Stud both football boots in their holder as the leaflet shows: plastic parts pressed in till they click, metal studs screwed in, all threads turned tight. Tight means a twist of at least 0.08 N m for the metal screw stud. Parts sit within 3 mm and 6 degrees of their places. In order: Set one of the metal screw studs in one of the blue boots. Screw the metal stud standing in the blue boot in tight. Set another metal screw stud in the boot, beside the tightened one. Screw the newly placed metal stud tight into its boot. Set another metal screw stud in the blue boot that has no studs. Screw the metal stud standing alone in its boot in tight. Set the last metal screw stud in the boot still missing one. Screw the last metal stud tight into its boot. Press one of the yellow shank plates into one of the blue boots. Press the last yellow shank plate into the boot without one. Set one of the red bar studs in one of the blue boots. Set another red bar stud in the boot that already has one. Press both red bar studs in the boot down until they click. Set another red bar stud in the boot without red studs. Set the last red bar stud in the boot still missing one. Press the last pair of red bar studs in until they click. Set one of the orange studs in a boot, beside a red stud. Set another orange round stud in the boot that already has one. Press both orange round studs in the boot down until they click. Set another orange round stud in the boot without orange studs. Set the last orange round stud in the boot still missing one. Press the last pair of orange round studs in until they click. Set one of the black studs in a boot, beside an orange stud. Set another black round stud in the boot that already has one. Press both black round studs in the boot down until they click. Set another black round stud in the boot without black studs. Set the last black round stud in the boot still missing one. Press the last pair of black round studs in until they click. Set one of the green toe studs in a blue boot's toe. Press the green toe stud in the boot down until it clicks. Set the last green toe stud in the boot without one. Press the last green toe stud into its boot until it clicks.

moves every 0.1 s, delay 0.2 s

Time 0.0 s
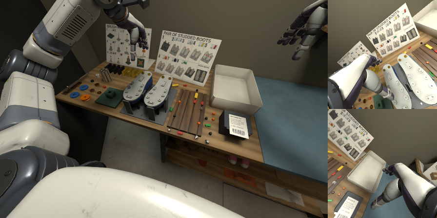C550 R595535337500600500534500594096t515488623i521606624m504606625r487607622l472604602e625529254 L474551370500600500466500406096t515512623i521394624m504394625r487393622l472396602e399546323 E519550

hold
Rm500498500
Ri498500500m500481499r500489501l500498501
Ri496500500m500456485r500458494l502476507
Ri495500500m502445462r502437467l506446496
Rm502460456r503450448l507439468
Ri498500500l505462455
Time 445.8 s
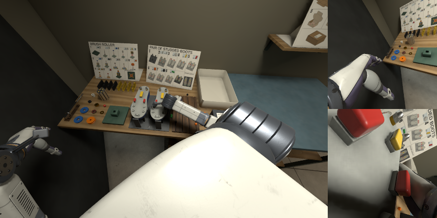C554 R522662368534594496511500599000t515537624i516559626m506544570r490540561l479540555e574621302 L389605286496598520568518429096t515512623i521394624m504394625r487393622l472396602e412626207 E460554

R500491500m500500497r500501497l500501498
R500482500
R499474500m500500497l500501498
R496466499500499500500m500501498r500501499
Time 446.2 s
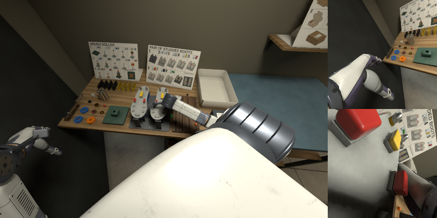C554 R522661368534594496511500599000t515537624i516559626m507544566r490540558l479541553e574621302 L389605286496598520568518429096t515512623i521394624m504394625r487393622l472396602e412626207 E460554

R491458499500497500500
R483453497500494500500
R476453495500492500500t502510497m500501499r499501499
R474461495500492500500
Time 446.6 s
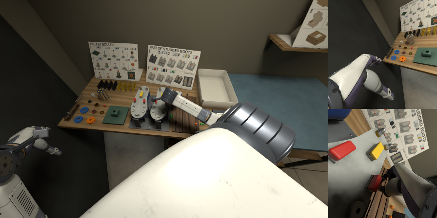C554 R520648368534594497509500600000t515537624i516559626m507545564r490542557l478541551e574619305 L389605286496598520568518429096t515512623i521394624m504394625r487393622l472396602e412626207 E460554

R477473496499494500500e482496518
R481483496499495500500
R483486497500496500500
R481486497500495500500e464520487
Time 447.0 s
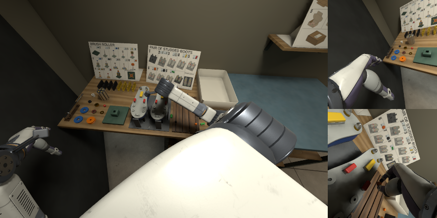C554 R512633366534594500500500600000t515537624i516559626m507546563r490542556l478542551e567618313 L389605286496598520568518429096t515512623i521394624m504394625r487393622l472396602e412626207 E460554

R476485496500494500500e445531473
R465484491499491500500e433529471
R455482490500489500500e437515483
R449484490501487500500e445506492
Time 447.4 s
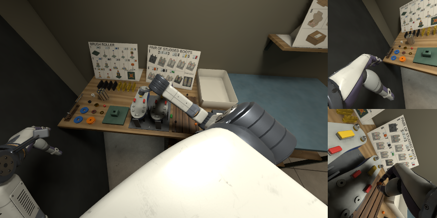C554 R503627365534594502493500600000t515537624i516559626m507546563r490542556l478542551e554624310 L389605286496598520568518429096t515512623i521394624m504394625r487393622l472396602e411626206 E460554

R448488490501487500500
R447493490500487500500e469494507
R447498489500486500500e474492508
R446502489500486500500e475493504
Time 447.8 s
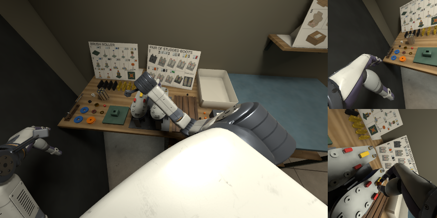C554 R485621362533594508477500597000t515537624i516559626m507546563r490542556l478542551e532627306 L389605286496598520568518429096t515512623i521394624m504394625r487393622l472396602e412626207 E460554

R447508489500485500500e477496499
R448514490500485501500
R457520491500487501500
R470523494500490501500
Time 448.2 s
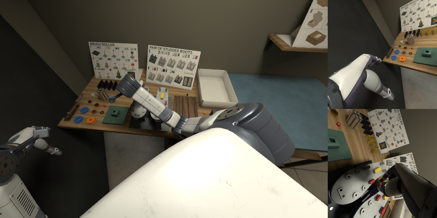C554 R464621358532594514459500591000t515537624i516559626m507546563r490542556l478542551e522625309 L389605286496598520568518429096t515512623i521394624m504394625r487393622l472396602e412626207 E460554

R484520496500493501500
R494512499
R499504500
hold
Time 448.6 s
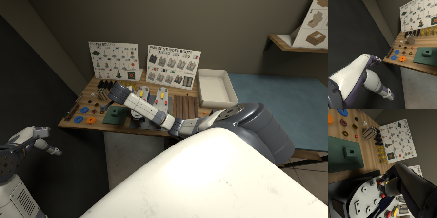C554 R451629355529594518446500584000t515537624i516559626m507546563r490542556l478542551e519625306 L389605286496598520568518429096t515512623i521394624m504394625r487393622l472396602e412626207 E460554

hold
hold
R501502499502500501500
R501505499503500502500
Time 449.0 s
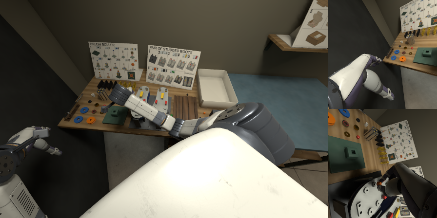C554 R450630355528594519445500584000t515537624i516559626m507546563r490542556l478542551e519625306 L389605286496598520568518429096t515512623i521394624m504394625r487393622l472396602e412626207 E460554

R501506498504500502500
R501506499
R500506499
R500505500e504500502
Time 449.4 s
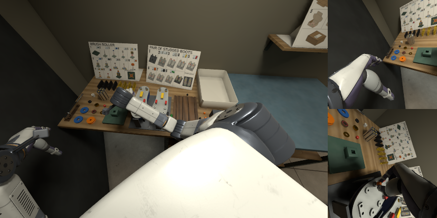C554 R450632355526594522445495584000t515537624i516559626m507546563r490542556l478542551e521626304 L389605286496598520568518429096t515512623i521394624m504394625r487393622l472396602e412626207 E460554

R500504500e505499506
Re504499506
hold
R500500500
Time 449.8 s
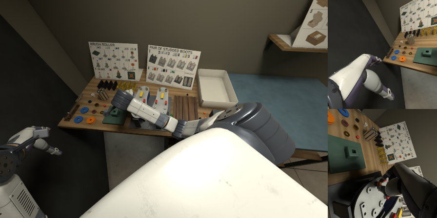C554 R451634355526594523445495584000t515537624i516559626m507546563r490542556l478542551e523627305 L389605286496598520568518429096t515512623i521394624m504394625r487393622l472396602e412626207 E460554

hold
hold
Rt501506498i500494498
Rt500501500i500499500
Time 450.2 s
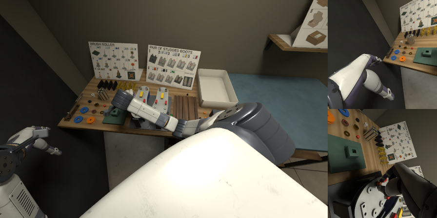C554 R451634355526594523445495584000t515537624i516559626m507546563r490542556l478542551e523626306 L389605286496598520568518429096t515512623i521394624m504394625r487393622l472396602e412626207 E460554

Rt500498500i500502500
Rt500496500i500504500
Rt500491500i500508500m500500502r500499502l500499501
Rt500491500i499507500m500499503r500499504l500499503
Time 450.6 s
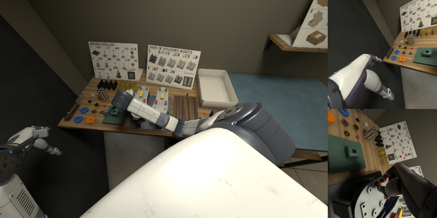C554 R451634355526594523445495584003t515535625i516561626m507546563r490542556l478542551e523626306 L389605286496598520568518429096t515512623i521394624m504394625r487393622l472396602e412626207 E460554

Rt500494500i499503500m500498507
Rt500498500m500500506r500499506l501499505
Rm500500503
Rm500500502r500499505l500500503
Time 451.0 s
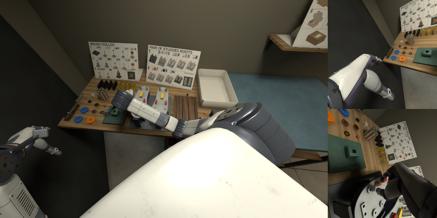C554 R451634355526594523445495584014t515527625i515568626m507544568r490541560l478540554e523626306 L389605286496598520568518429096t515512623i521394624m504394625r487393622l472396602e412626207 E460554

Rm500500502r500500502l500500502
Rr500500502l500500502
R500498500m499500502
R500492500m499500502
R503485500500501500500l501499501
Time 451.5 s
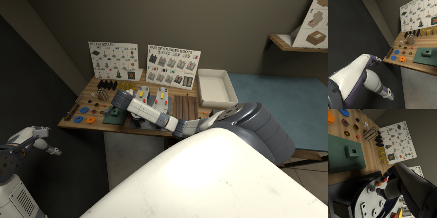C554 R451634355526594523445495584014t515527625i515567626m507544571r490540566l478540559e523626306 L389605286496598520568518429096t515512623i521394624m504394625r487393622l472396602e412626207 E460554

R508479500500502500500m500500502
R519477500500505500500
R535478500499509500500
R550483500499513500500
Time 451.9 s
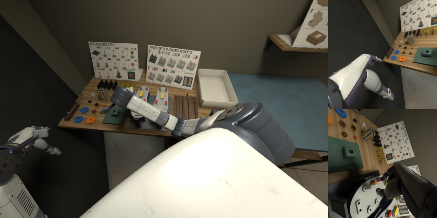C554 R453628355526594522447495584014t515527625i515567626m506544574r490540566l479539560e522626307 L389605286496598520568518429096t515512623i521394624m504394625r487393622l472396602e412626207 E460554

R560491499499515499500
R566499497499516499500
R567505496499517499500e531514473
R567510494498517499500e526517460
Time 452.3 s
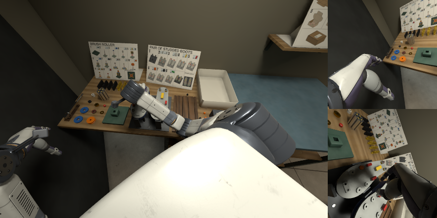C554 R472622354530594516462496592014t515527625i515567626m506544574r490540566l479539560e529627307 L389605286496598520568518429096t515512623i521394624m504394625r487393622l472396602e412626207 E460554

R565514492498516499500e530514460
R565517491499515499500e536510462
R566519491499515499500e540506461
R564521490499515499500
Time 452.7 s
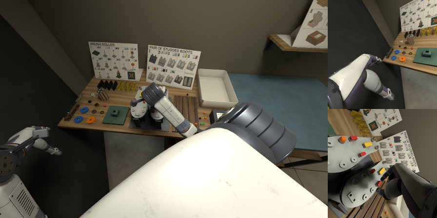C554 R498626351532594508483498598014t515527625i515567626m506544574r490540566l479539560e541632295 L389605286496598520568518429096t515512623i521394624m504394625r487393622l472396602e412626207 E460554

R563523488499514499500
R561526485499512499500
R559528483499511499500
R557530482500508499500
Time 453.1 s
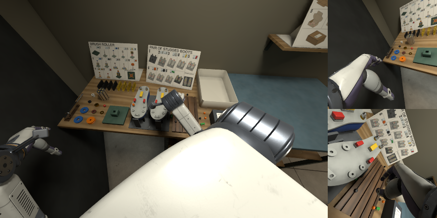C554 R523635346533594500502500600014t515527625i515567626m506544574r490540566l479539560e557633278 L389605286496598520568518429096t515512623i521394624m504394625r487393622l472396602e412626207 E460554

R555532480
R547532480e543471449
R534529483e536472463
R521521489e523480478
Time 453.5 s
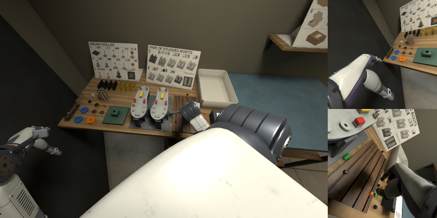C554 R547648338534594496511500599014t515527625i515567626m506544574r490540566l479539560e577625252 L389605286496598520568518429096t515512623i521394624m504394625r487393622l472396602e412626207 E460554

R509511494
hold
hold
hold
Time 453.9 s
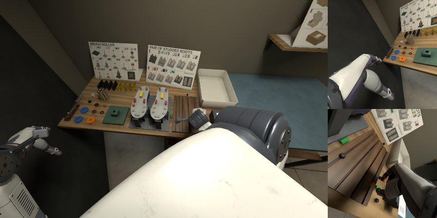C554 R552654335534594497511500599014t515527625i515567626m506544574r490540566l479539560e583619246 L389605286496598520568518429096t515512623i521394624m504394625r487393622l472396602e412626207 E460554

R499508501
R499515501
R499518501
R500516500
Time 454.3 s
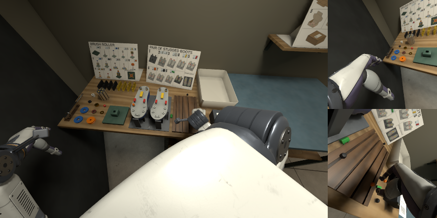C554 R552655335534594497511500599014t515527625i515567626m506544574r490540566l479539560e583619246 L389605286496598520568518429096t515512623i521394624m504394625r487393622l472396602e412626207 E460554

R500513500e503498502
R500510500e507497505
R500506500e506497505
hold
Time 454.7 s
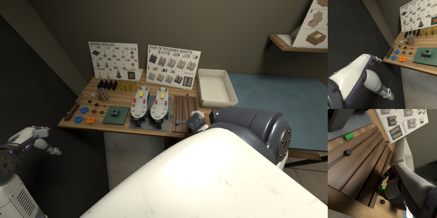C554 R552661335534594497511500599014t515527625i515567626m506544574r490540566l479539560e582619245 L389605286496598520568518429096t515512623i521394624m504394625r487393622l472396602e412626207 E460554

hold
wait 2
Rt500506500i500493500
hold
Rt500506500i501493500
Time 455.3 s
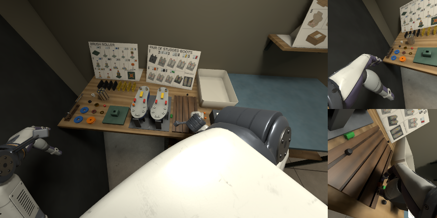C554 R552662335534594497511500599014t515527625i515567626m506544574r490540566l479539560e584619246 L389605286496598520568518429096t515512623i521394624m504394625r487393622l472396602e412626207 E460554

Rt500505500i501493500
Rt500505500i501493500
Rt500506500
Rt501505498i501494498
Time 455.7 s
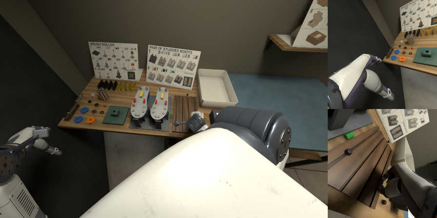C554 R552662335534594497511500599003t515533625i516559626m506544574r490540566l479539560e584619246 L389605286496598520568518429096t515512623i521394624m504394625r487393622l472396602e412626207 E460554

Rt501509497i502490496m500500497r500500497l500500498
Rt501511496i502488495l501500497
Rm500500497r500500497
Rt501513496i501488496m500500497r500500497l501501497
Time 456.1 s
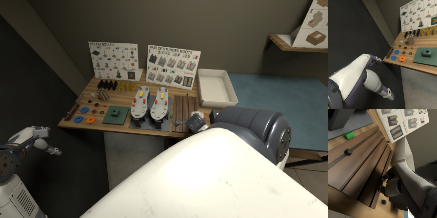C554 R552662335534594497511500599001t515534625i516557626m506544574r490540566l479539559e584619246 L389605286496598520568518429096t515512623i521394624m504394625r487393622l472396602e412626207 E460554

Rt501512496m500500497r500500497
hold
Ri502488496m500500497r500500497l500500498
R500496500
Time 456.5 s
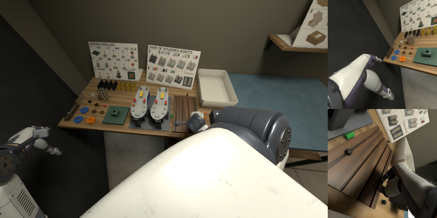C554 R552662335534594497511500599000t515535625i516556626m506544569r490540561l479540555e584619246 L389605286496598520568518429096t515512623i521394624m504394625r487393622l472396602e412626207 E460554

R500490500
R496483501m500500497r500501498l500501498
R488478503
R476474506
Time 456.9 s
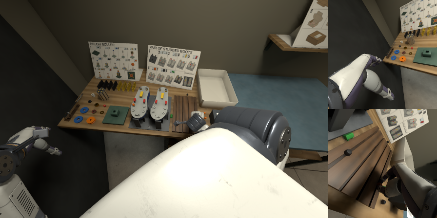C554 R552661335534594497511500599000t515535624i516556626m506544567r490540559l479540553e584619246 L389605286496598520568518429096t515512623i521394624m504394625r487393622l472396602e412626207 E460554

R465470508m500501498r500501499l500501499
R457469510499499500500
R453470510499495499500e468521545
R451471510499491499500r499501499e469517547
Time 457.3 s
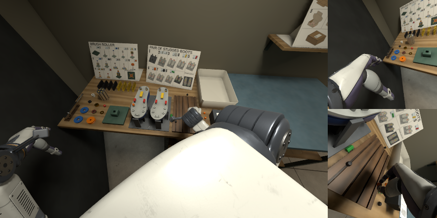C554 R544651337534594497511500599001t515535624i516556626m506545564r490541557l479541552e578624253 L389605286496598520568518429096t515512623i521394624m504394625r487393622l472396602e412626207 E460554

R451472510500488500500
R450473510500486501500e460513538
R449475510500485500500e458510535
R449477510499485500500
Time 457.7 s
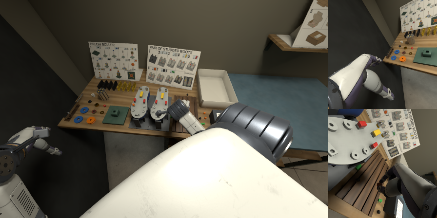C554 R525639341535594500500500600001t515535624i516556626m506545563r490542556l478542551e566631270 L389605286496598520568518429096t515512623i521394624m504394625r487393622l472396602e412626206 E460554

R450478511499484500500
R452480510500484501500
R454482509500484501500
R455485509500484500500
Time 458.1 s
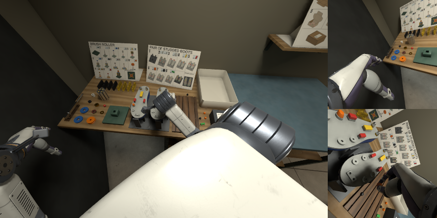C554 R506630345534594506480501598001t515535624i516556626m506545563r490542556l478542551e550634284 L389605286496598520568518429096t515512623i521394624m504394625r487393622l472396602e412626207 E460554

R457488509500484500500
R458491509500483501500
R460495508500483501500
R463501507500484501500e490493516
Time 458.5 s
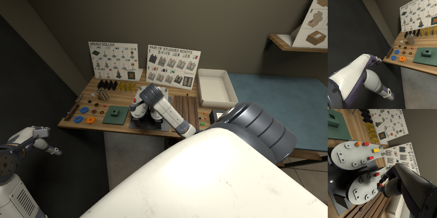C554 R488624349532594514459501591001t515535624i516556626m506545563r490542556l478542551e538632295 L389605286496598520568518429096t515512623i521394624m504394625r487393622l472396602e412626207 E460554

R465507506500484501500e497494515
R472515506500486501500
R481523504500489501500
R490522502500493500500
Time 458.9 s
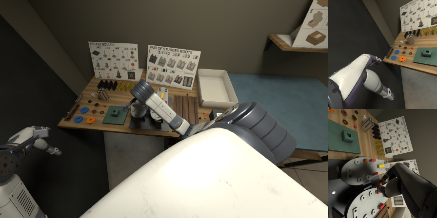C554 R473623353528594520440501580001t515535624i516556626m506545563r490542556l478542551e533630301 L389605286496598520568518429096t515512623i521394624m504394625r487393622l472396602e412626207 E460554

R497513500
hold
R501501500500500501500
hold
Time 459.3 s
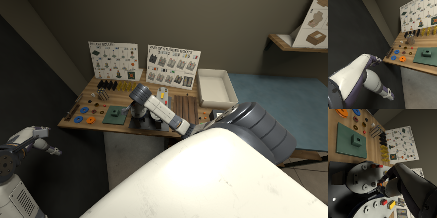C554 R467631354526594523432501573001t515535624i516557626m506545563r490542556l478542551e535630300 L389605286496598520568518429096t515512623i521394624m504394625r487393622l472396602e412626207 E460554

hold
hold
R500502499502500502500
R500504497503500503500
